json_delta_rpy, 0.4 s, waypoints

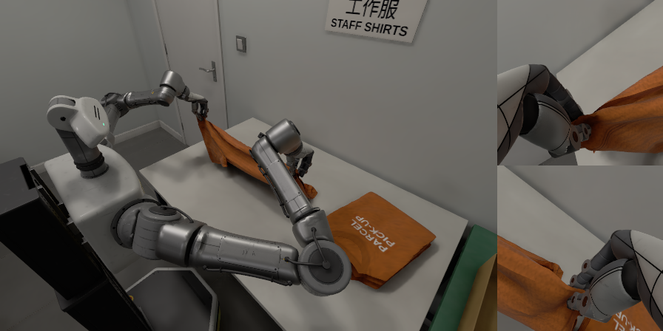R 579 -291 232, 0 1 -100, 100 -1 0, 0, tips 17 41 134, 26 53 135, 6 53 135, -11 51 132. L 583 281 230, 0 0 -100, -100 0 0, 0, tips 18 -48 131, 18 -65 136, 6 -62 136, -12 -57 131. Base. Camera 4 -648 792, 54 56 -63, 71 -70 -2

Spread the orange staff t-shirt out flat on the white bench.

{"right": {"position": {"x": 0.2, "y": -0.5, "z": 43.8}, "thumb": {"thumb_x": 6.0, "thumb_y": 41.0, "thumb_z": -22.0}, "index": {"index_x": -8.1, "index_y": -22.6, "index_z": -12.2}, "middle": {"middle_x": -0.4, "middle_y": -13.2, "middle_z": -7.4}, "ring": {"ring_x": 0.0, "ring_y": 0.7, "ring_z": -0.1}}, "left": {"position": {"x": 0.0, "y": -0.2, "z": 44.4}, "rotation": {"roll": 0.0, "pitch": -0.1, "yaw": 0.1}, "thumb": {"thumb_x": 3.0, "thumb_y": -28.0, "thumb_z": -15.5}, "index": {"index_x": 3.1, "index_y": 25.5, "index_z": -10.9}, "middle": {"middle_x": -0.3, "middle_y": 11.8, "middle_z": -5.8}, "ring": {"ring_x": 0.0, "ring_y": 1.0, "ring_z": -0.4}}}
